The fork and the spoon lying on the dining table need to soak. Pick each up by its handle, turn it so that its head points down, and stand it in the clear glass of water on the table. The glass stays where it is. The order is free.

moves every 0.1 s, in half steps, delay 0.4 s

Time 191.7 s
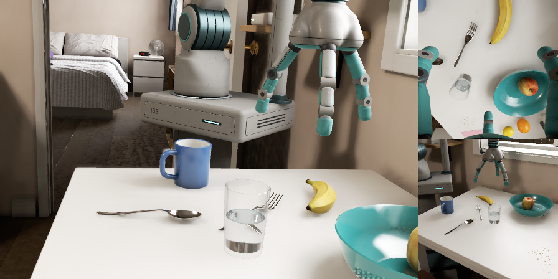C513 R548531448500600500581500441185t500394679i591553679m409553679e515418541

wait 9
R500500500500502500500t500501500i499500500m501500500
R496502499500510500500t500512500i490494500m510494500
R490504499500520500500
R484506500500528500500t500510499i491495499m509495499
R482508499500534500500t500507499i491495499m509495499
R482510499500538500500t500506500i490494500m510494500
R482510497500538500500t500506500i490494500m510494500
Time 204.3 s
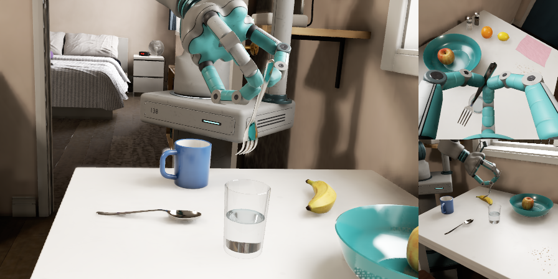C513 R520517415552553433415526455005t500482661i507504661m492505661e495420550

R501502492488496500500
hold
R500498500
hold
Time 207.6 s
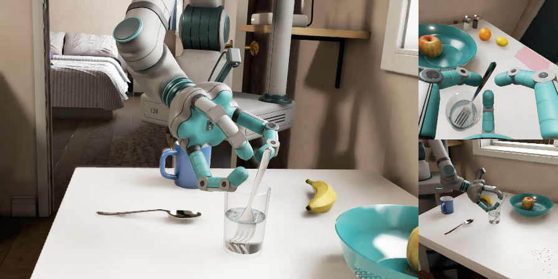C513 R518543409558536427419519445029t500476660i521512661m479512661e487438529

R481482517535514493500
R481484519535514493500
R479486519535516493500
R477490519535518495500
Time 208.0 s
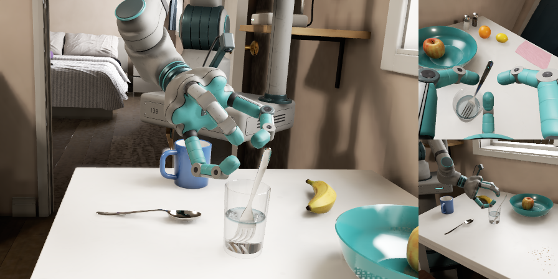C513 R516539412556542429417526450037t500472660i524514661m476514661e488432533

R477492519533518495500
R475496520533518495500
R473500520533520495500
R473502520533522497500
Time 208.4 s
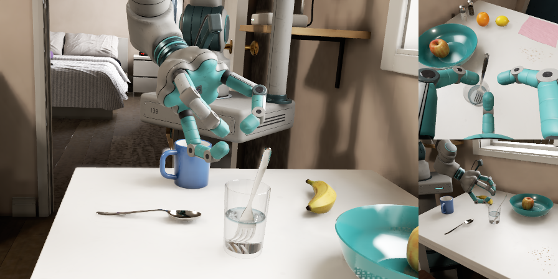C513 R510536417551558437415543471037t500472660i524514661m476514661e491424539

R473502520531522499500
R471504520531522499500
R471508520531524497500
R468510522529526498500
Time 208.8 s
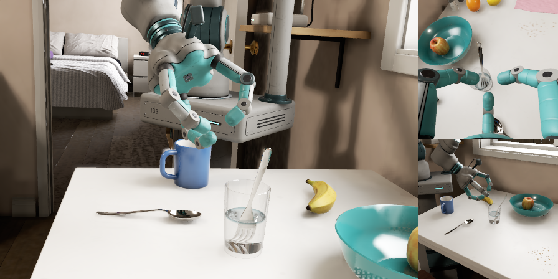C513 R505536421546569444414551492037t500472660i524514661m476514661e492421540

R468512522528526500500
R468514522528526500500
R467516519526528500500
R467516519526530500500
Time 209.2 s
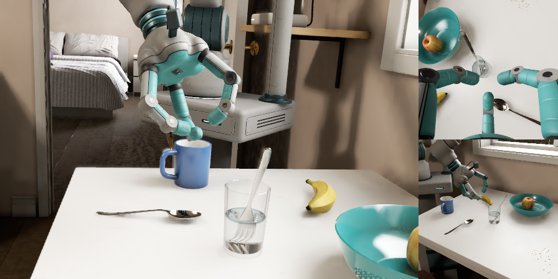C513 R498538427538581455417551522037t500472660i524514661m476514661e493418541

R466520521526530502500
R466520521524530504500
R469522520522530503500
R467524519522530503500
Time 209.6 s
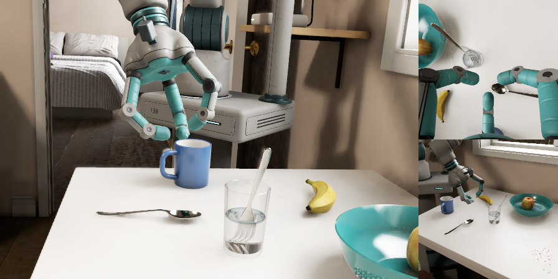C513 R491541431532588464423546545037t500472660i524514661m476514661e493418540

R467524519522532503500
R469524520520532503500
R469528520519532505500
R469528518518532505500
